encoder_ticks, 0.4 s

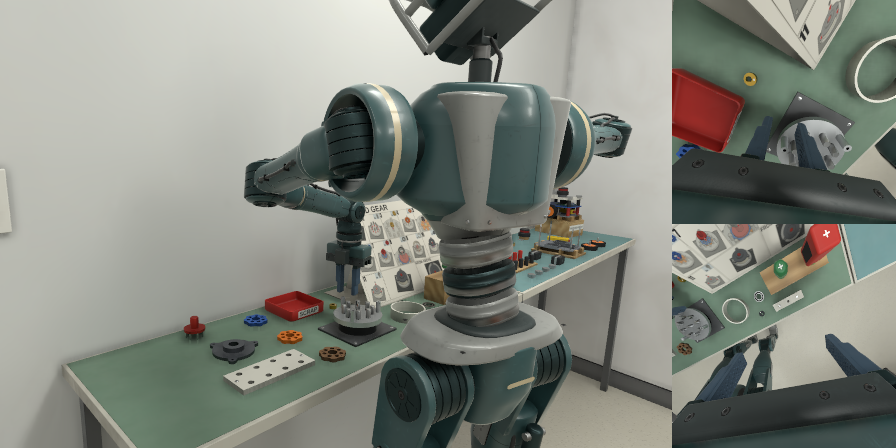R joints 100 80 -89 126 -82 98 -134, 337 -329 326, -1 0 -100, 1 -100 0, 110. L joints 73 10 -101 79 76 -74 12, 445 -3 82, 0 1 -100, -87 -49 0, 33. Torso joints 500. Base. Camera -599 629 503, 85 -48 -20, -49 -87 2
3187,2961,1039,3487,1118,3168,528,110,2876,2160,896,2947,2908,1207,2186,33,500,0,0,2048

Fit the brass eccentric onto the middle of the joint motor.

3188,2961,1040,3487,1118,3168,528,110,2847,2062,903,2642,2960,1255,1819,40,500,0,0,2048
